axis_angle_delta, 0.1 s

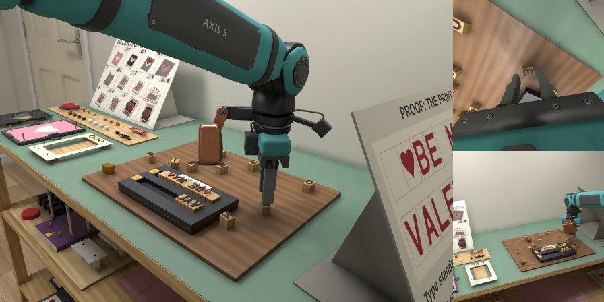R 727 -221 58, 0 0 -100, -91 -41 0, 33. Camera 192 -351 351, 86 34 -37, 38 -92 3

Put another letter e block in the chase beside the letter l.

position: 0.0 0.0 -0.4; rotation: -0.61 0.33 -0.72 0.1
